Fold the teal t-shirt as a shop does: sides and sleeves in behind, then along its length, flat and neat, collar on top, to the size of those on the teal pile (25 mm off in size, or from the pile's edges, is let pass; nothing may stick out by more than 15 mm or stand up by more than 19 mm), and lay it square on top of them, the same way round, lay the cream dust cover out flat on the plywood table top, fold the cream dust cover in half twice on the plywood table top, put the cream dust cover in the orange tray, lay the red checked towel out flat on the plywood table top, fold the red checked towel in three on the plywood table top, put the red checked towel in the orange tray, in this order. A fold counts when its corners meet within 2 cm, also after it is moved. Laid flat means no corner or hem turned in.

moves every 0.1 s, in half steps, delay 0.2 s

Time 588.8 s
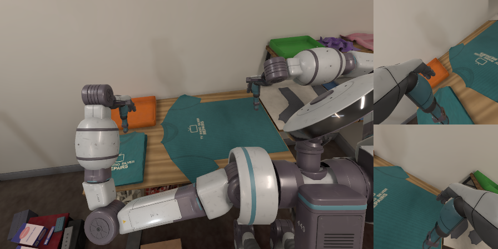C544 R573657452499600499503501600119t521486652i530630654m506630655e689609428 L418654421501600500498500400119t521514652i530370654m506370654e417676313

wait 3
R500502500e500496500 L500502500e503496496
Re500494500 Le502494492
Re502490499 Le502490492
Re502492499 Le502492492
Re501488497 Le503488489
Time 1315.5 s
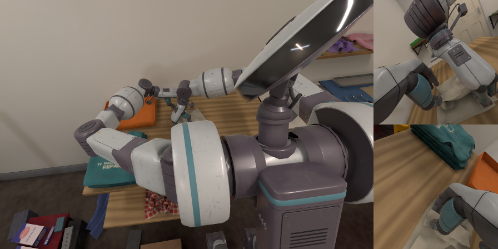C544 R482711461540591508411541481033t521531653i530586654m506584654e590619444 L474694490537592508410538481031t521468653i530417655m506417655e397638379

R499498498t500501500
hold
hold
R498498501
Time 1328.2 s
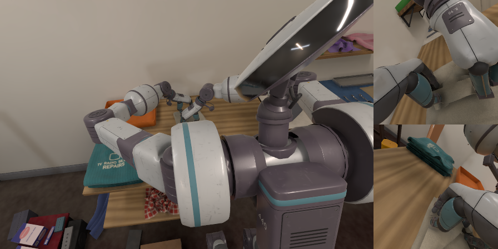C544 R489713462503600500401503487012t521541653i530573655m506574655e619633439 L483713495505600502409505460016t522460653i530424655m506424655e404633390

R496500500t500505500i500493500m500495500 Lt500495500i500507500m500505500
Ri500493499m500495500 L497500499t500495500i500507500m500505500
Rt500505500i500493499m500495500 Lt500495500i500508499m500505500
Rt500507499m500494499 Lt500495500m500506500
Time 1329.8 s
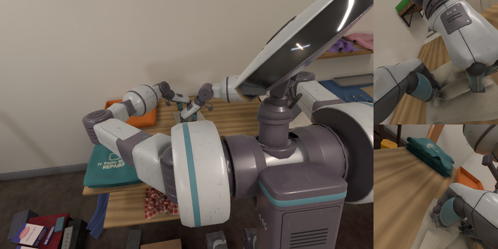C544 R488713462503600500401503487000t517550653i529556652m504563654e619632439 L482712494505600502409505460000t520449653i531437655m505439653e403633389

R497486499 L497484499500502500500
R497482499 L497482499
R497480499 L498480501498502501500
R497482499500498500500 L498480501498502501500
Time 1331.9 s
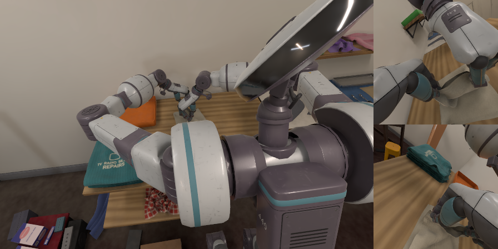C544 R488692462510599502402510483000t517550653i529556652m504563654e617618442 L481691495510599503406511469000t520448653i531437655m505439653e401626389

R519450501499498498500 L516454507500506500500e507476517
R531452501498498501500 L527456508499506503500
R540454503497498504500 L537456509500506504500
R549460505e551482489 L544460510498506505500
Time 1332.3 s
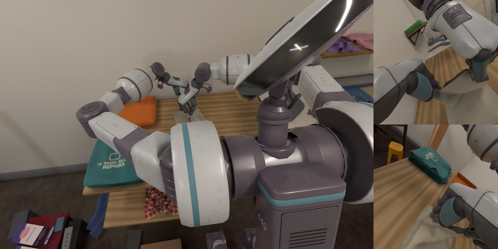C544 R491682462512599503403513481000t517550653i529556652m504563654e620612442 L483682496513599503404513474000t520448653i531437655m505439653e402623392

R551464506497500504500e555482488 L549466509498506505500
R552470503498498505500e554488486 L552472510
R552478503 L549480509498504505500
R553482505498500505500 L551484508
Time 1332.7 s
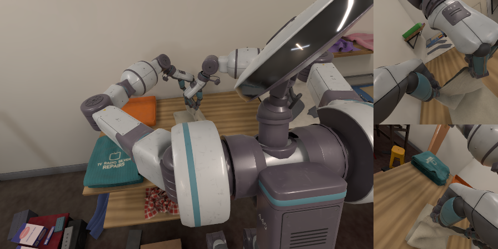C544 R501673463509600502402510481000t517550653i529556652m504563654e631609440 L492674498509600502403510478000t520448653i531437655m505439653e407619398

R555484504497500506500 L552486507499502507500e532484532
R558488502497500506500 L555490508499500507500e531480531
R557488503497500506500 L556488510499500507500e535478533
R554494502497500506500 L553494509498500505500
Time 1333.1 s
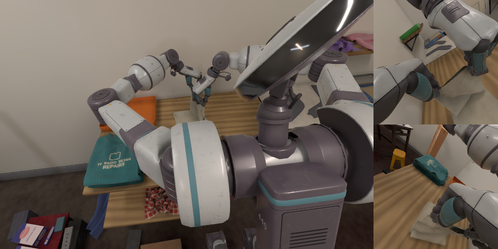C544 R511670464505600502402505480000t517551653i529556653m504563654e642610436 L503671499505600501402505480000t520448653i531437655m505439653e413616404

R548496503 L548496508498500505500
R538500502499500503500 L536498507
R527500499499500503500 L525500504499500503500
L511502503501500502500
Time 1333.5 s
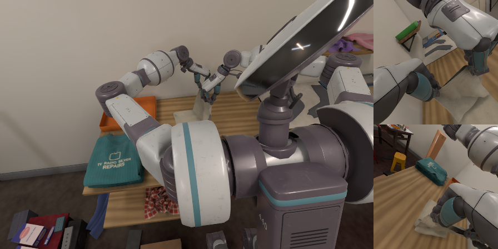C544 R522668465501600501402501480000t517551653i530556653m504563654e652612431 L513669501501600500402501480000t520448653i531437655m505439653e420614410

R503500498
hold
hold
hold
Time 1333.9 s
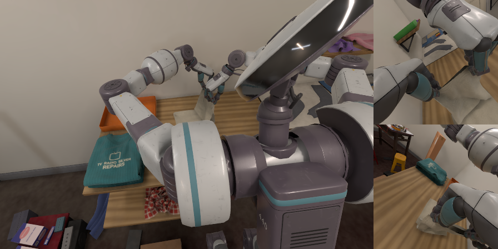C544 R524668465500600501402500480000t517551653i530556653m504564654e653612430 L516669501500600500402500480000t520448653i531437655m505439653e421614410

hold
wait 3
L498502501
R499502498497500499500 L499502498
R500502500 L498502497
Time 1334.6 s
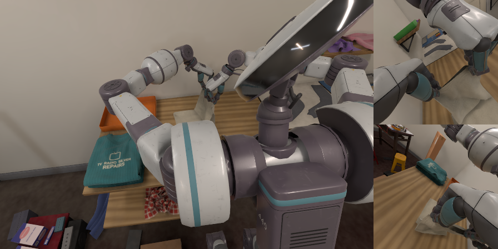C544 R524668465500600500402500480000t517551653i530556653m504563654e653612430 L516669501500600500402500480000t520448653i531437655m505439653e421614410

L498502497
hold
hold
hold
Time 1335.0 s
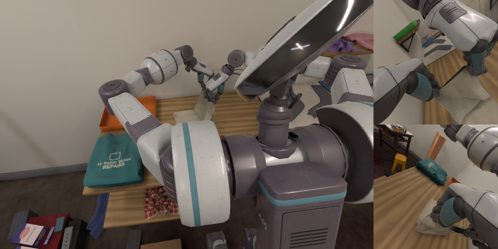C544 R524668465500600499402500480000t517551653i530556653m504563654e653612430 L516669500500600500402500480000t520448653i531437655m505439653e420614410

hold
R507500501 L505498502
R515498503 L515496503
R528496505e521494488 L527492503499500503500
R537494504e530496483 L537492504
R545494507499500503500e537496479 L542492506499500503500
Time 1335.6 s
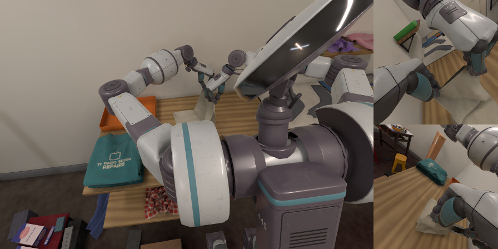C544 R526668466500600499402500479000t517551653i530556653m504563654e655612429 L517669500500600500402500479000t520448653i531437655m505439653e422614411

R550498507500500504500 L546498504499500503500e532490524
R549498509 L547496506e531486522
R548498508499500503500 L548496508499500503500
R547502506499500503500 L547502506500500504500
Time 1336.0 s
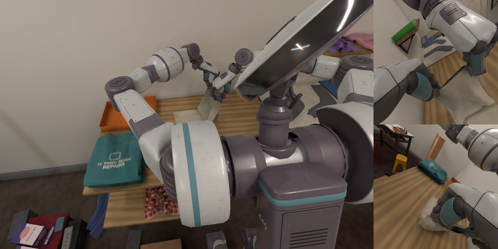C544 R535667467498600500402498480000t517551653i529556653m504563654e663612425 L526668501498600499402498480000t520448653i531437655m505439653e428611416

R548506508 L545506507500500504500
R545512507499500503500 L544510505
R543520508497500504500 L542518506499500503500
R542528506e527512475 L540526505500500504500e536502519
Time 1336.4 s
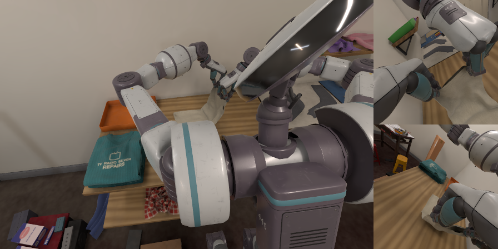C544 R545668469496600500402496480000t517551653i529556653m504563654e669614420 L535668503496600499402495479000t520448653i531437655m505439653e435611420

R542532506499500503500e526510476 L540532505500500504500e538504518
R537532504500500504500e524512477 L537534504e534508515
R531532503 L532534505499500503500
R522528502 L523528503
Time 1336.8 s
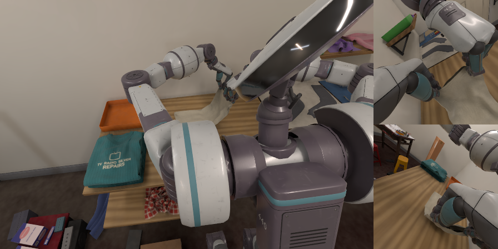C544 R553673470494600499402493480000t517551653i529556653m504563654e674617415 L543674504493600498402493479000t520448653i531437655m505439653e443612423

R515518503 L515518503
R508508502 L505510502
hold
hold
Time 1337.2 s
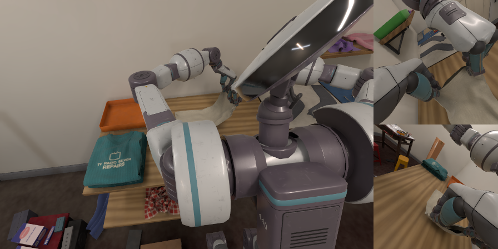C544 R557678471492600499402492480000t517551653i529556653m504563654e676619413 L548679504492600498403492479000t520448653i531437655m505439653e446614425

hold
hold
R504508500 L505506502
R509514500 L510514501
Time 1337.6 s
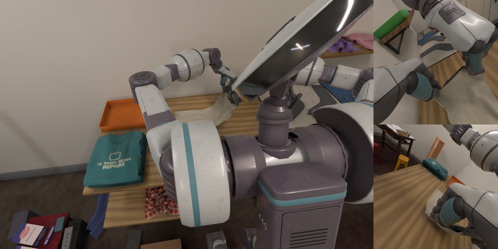C544 R558678471492600499402492480000t517551653i529556653m504563654e676619413 L548679504492600498403492479000t520448653i531437655m505439653e446614425

R514524501 L514524501
R515530503499500498500 L516530500501502497500
R513538502501500497500 L514536501
R508538502502500495500 L508540502502500495500e503522498
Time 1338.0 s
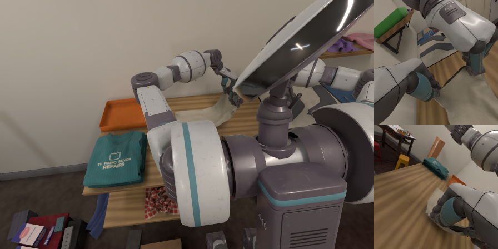C544 R560683471493600498402493480000t517551653i529556653m504563654e677621412 L551683504493600498402492480000t520448653i531437655m505439653e448617425

R504538500502500495500 L504536503502500495500
R499536498502500495500e492502507 L497536499502500492500
R489536497503500489500 L489534497503500489500
R477532499505500484500 L475532496505500484500
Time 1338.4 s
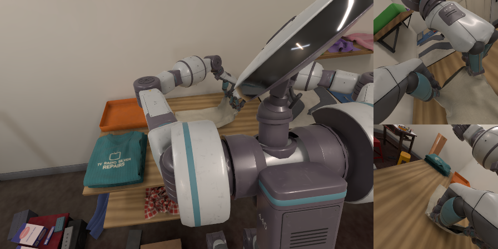C544 R561691471496600499402496480000t517551653i529556653m504563654e676623412 L552691505497600499402496480000t520448653i531437655m505439653e449622425

R463528496504500482500 L461528496505500481500
R455526493504500482500 L454526496504500482500
R454518496505500484500 L454518496502500483500
R457512497503500485500e456486536 L459512496503500485500
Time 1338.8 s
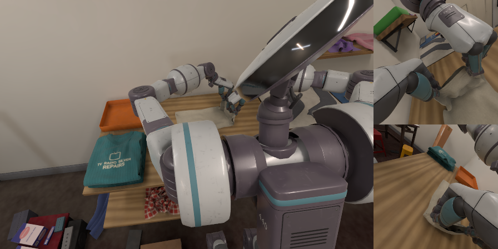C544 R555697470508600502402508480000t517551653i530556653m504563654e669622418 L546697504508600502402508480000t520448653i531437655m505439653e440631419

R459506496502500487500 L459508496502500487500e461520471
R458504494503500489500 L459504496503500489500
R458502494502500492500 L456502495501500490500
R458506494502500492500 L455506493501500490500
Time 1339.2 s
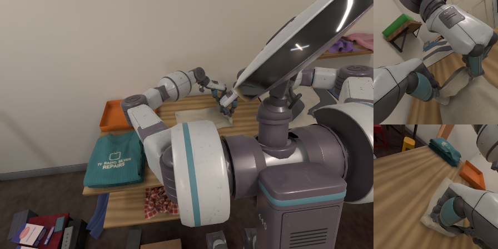C544 R547698470517598504404518480000t517551653i530556653m504564654e660620425 L538698503517598504404518480000t520448653i531437655m505439653e432636413

R456502495502500492500 L456502495501500490500
R456502495502500492500 L453504494502500492500
R453502494502500492500 L455502493502500492500e470512475
R453502494501500490500 L453504494502500492500e472512474
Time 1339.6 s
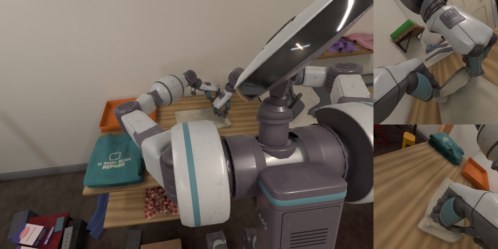C544 R538699468523597505405524480000t517551653i530556653m504564654e652620430 L529699502524597505405524480000t520448653i531437655m505439653e426640407

R453502494501500490500 L454502496501500490500e474514474
R453502494502500492500 L453504494501500490500e475516473
R453502494502500492500 L453504494501500490500
R454500496504500491500e444486522 L453500494501500490500
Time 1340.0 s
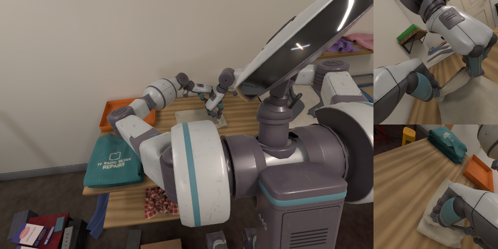C544 R529700467530595506407530481000t517551653i530556653m504564654e641619435 L520699501530595507407531481000t520448653i531437655m505439653e420643401

R456502495502500492500e446488521 L455504493500500491500
R455504493502500492500 L455504493501500493500
R455504493502500495500 L456506495502500495500
R454502496503500496500 L457502497
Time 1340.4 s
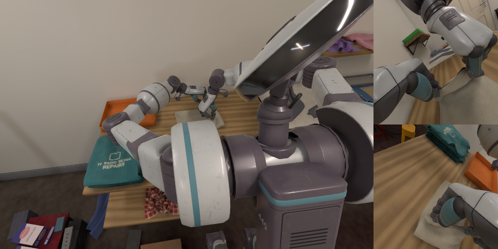C544 R520700466536593507409536481000t517551653i530556653m504564654e630617439 L511700499536593508409537481000t520448653i531437655m505439653e415646396

R457502497 L456502495501500497500
R458504494501500497500 L455504493e484498484
R458504494 L456504495499502498500e485496485
R456502495501500497500 L457502497501500497500e485496485
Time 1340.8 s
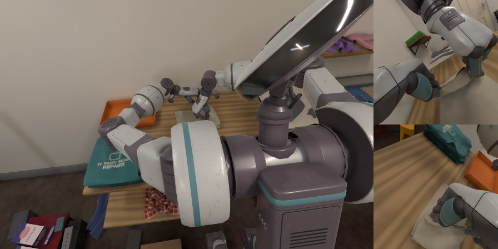C544 R511701465538592508410539482000t517551653i530556653m504564654e621617442 L502701498538592508410539481000t520448653i531437655m505439653e412647392

R458506494 L458506494501500497500
R456502495501498497500 L456502495501500497500
R458504494e454498508 L457504492
R456504495501500497500 L456506495499500498500
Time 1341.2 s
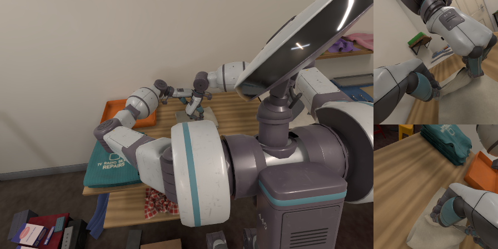C544 R502701464540592508410540481000t517551653i530556653m504564655e612618443 L493701497540591509410541482000t520448653i531437655m505439653e409647388

R456504495 L456504495500500496500
R456502495502500499500 L459502496e489498488
R462502494502500499500 L462504494e489494488
R468502495501500497500 L466502496e492496491
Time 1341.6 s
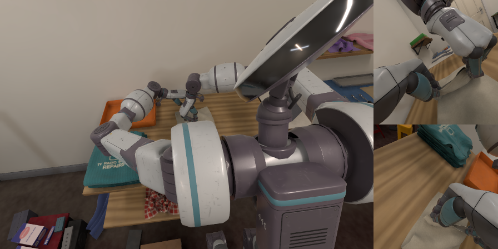C544 R493702463541591508411542481000t517551653i530556653m504564655e602618444 L484702496542590509411543482000t520448653i531437655m505439653e406648385

R476504498 L475504496499500498500e495500491
R483504498 L482502496
R490502499 L490502499
hold
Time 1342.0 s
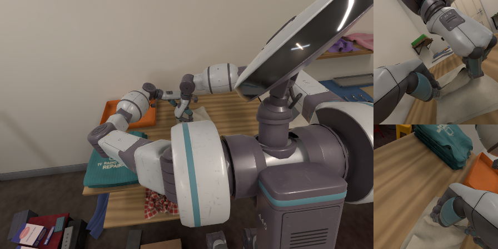C544 R488703462542590508412543482000t517551653i530556653m504564655e596618444 L478702495542590509412543482000t520448653i531437655m505439653e405648383

hold
hold
hold
R497502499502500499500 L498500501
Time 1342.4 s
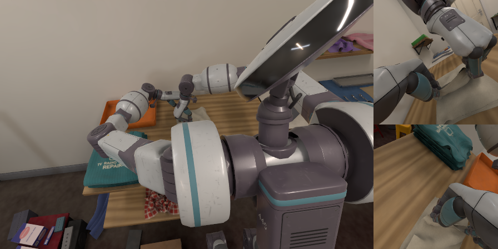C544 R487702462542590509411543482000t517551653i530556653m504564655e596618444 L478702495542590509412543482000t520448653i531437655m505439653e405648383

R495502498 L496502500502500499500
R490504499501500497500 L490504499
R486506499 L486508496501500497500
R480510497 L483510498
R478510498501500497500 L482512496501500497500
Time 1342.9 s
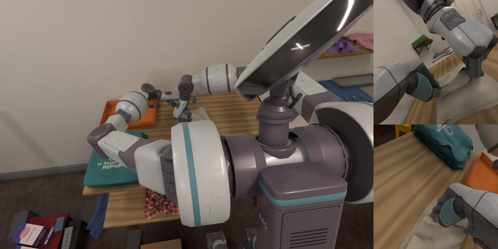C544 R486703462543590509412544482000t517551653i530556653m504564655e593618444 L477703495543590509412544482000t520448653i531437655m505439653e404648383

R477512497 L482512496
R477512497501500497500 L482512496501500497500
R479512496501500497500 L481512499
R480510497 L481512499501500497500
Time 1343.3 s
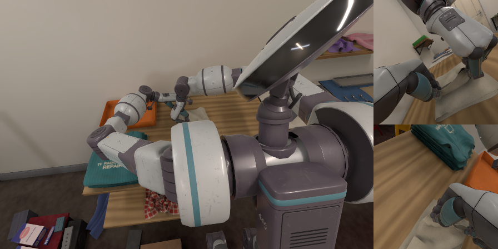C544 R482705461544589509413545482000t517551653i530556653m504564655e588620443 L473705494544589510413545482000t520448653i531437655m505439653e404650381

R478512498501500497500 L483512498
R481512499503500496500e469498497 L482512496
R480512497e469498497 L483512498
R480512497501500497500 L483512498
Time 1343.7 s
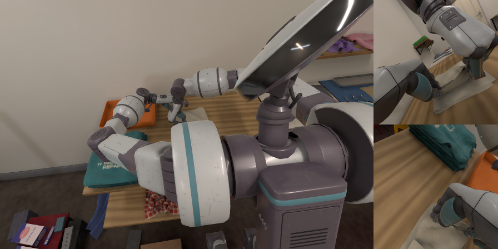C544 R478708460546588509414547482000t517551653i530556653m504564655e582621443 L470707494546588510413547482000t520448653i531437655m505439653e404651380

R482514496501500497500 L486512499
R485512497501500497500 L486510499
R488508500 L490508499
R493506499 L493506499
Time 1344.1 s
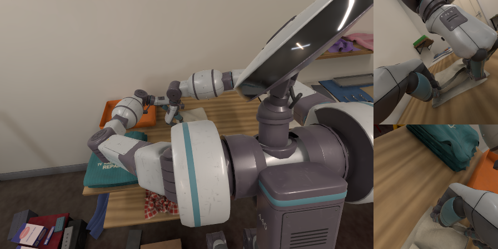C544 R474710460548587510415549483000t517551653i530556653m504564655e577622442 L466710494546588510414547482000t520448653i531437655m505439653e405652380

R496502500502500499500
R499502498
hold
hold
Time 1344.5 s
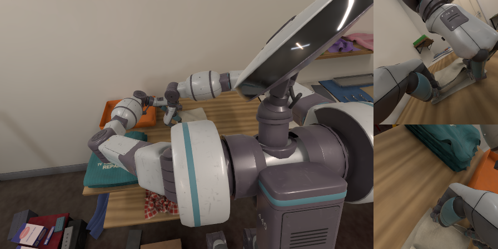C544 R473711460549586511415550483000t517551653i530556653m504564655e575622441 L465711494546588510413547482000t520448653i531437655m505439653e405652380

hold
R499500503
R499500503498498501500 L498502501
R498502501 L497504499499500498500
R498502501497500499500 L497504499
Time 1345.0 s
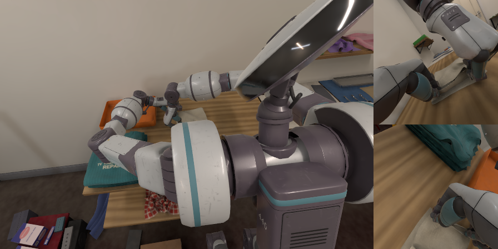C544 R472711460549587511415550482000t517551653i530556653m504564655e575622441 L465711494546588510413547482000t520448653i531437655m505439653e405652380

hold
hold
hold
Li497527487
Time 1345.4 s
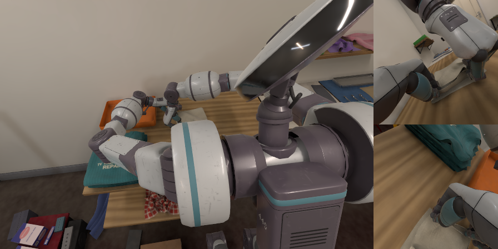C544 R472711460549587510415550482000t517551653i530556653m504564655e574623441 L465711494546588510414547482000t520448653i531437655m505439653e405652380

Lt505474488i498517492m502503497
Lt503498497i499496499m501490500
L498498501t501514500i499485500m501482501
Lt500519501i496482500m500482501
Lt501521501i497483499
L500498500t500508501i499494500m500496501
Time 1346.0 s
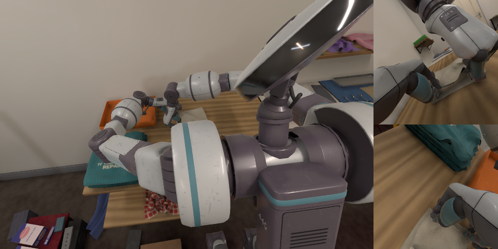C544 R472712460549587510415550482000t517551653i530556653m504564655e574623441 L465711494546588510414547482005t521453652i531429655m506426654e405652380

L500498500499500503500t500501500
Li500502500m500501500
L500500500500500500500
Lt500499500i500501500e497494504
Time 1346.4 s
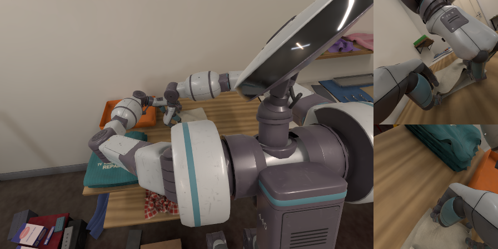C544 R472712460549587510415550482000t517551653i530556653m504564655e574623441 L464711494545589509413546482027t521466653i530418655m506419655e405652380

hold
hold
hold
R499500498 L500496500
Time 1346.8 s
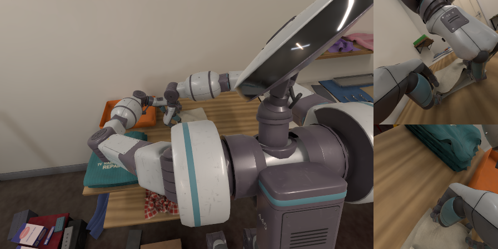C544 R472712460549587510415550482000t517551653i530556653m504564655e574623441 L464711494546588510414547482025t522464653i530420655m506420654e404651381

L498490501499500503500
R499500498 L494484501498500505500
R500500496 L491480500499500507500
L488474500498500508500
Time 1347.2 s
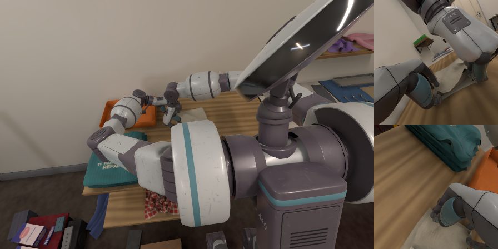C544 R472711460549587510415550482000t517551653i530556653m504564655e574623441 L464709494544589509413545482025t522464653i530420655m506420654e404650381

R500500496 L488470500498500508500
R498500497501500502500 L488468500498500508500
R497502495 L489470501499500510500
L489472501498500508500
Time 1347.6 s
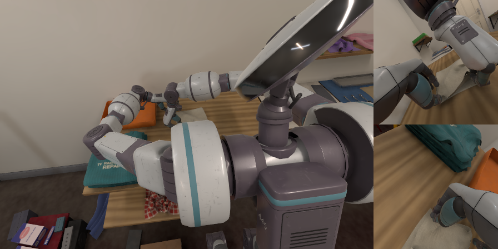C544 R472712459549587510415550482000t517551653i530556653m504564655e575623441 L461704494539592508410540481025t522464653i530420655m506420654e401646380

R500500496 L489478501499500507500
L491484500498500505500
L496486500
R500500500
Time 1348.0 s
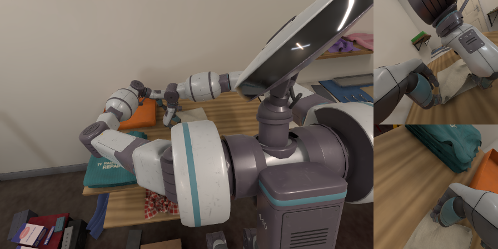C544 R472712458548587510415550482000t517551653i530556653m504564655e575623441 L459699494534594507408535481025t522464653i530420655m506420654e400642380

hold
hold
R503500501502500499500
R507500501
R508500502
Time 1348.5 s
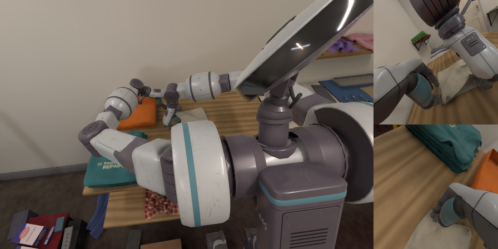C544 R472712458549587510415550482000t517551653i530556653m504564655e575623441 L459698494534594507408534481025t522464653i530420655m506420654e400641381

R508500502
R505500502
hold
hold
